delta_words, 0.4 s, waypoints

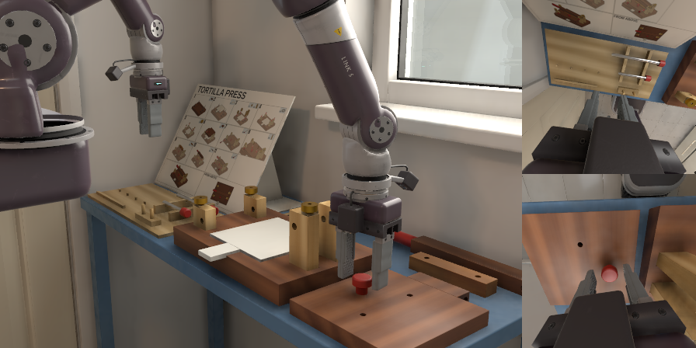R 149 355 814, 0 100 0, -71 0 70, 51. L -252 218 1310, -1 100 0, 59 0 -81, 36. Base. Camera 409, 0 24 97, 100 1 0

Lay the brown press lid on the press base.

R down 18 away 1 ccw 1 L near 1 tipaway 0 B499500500
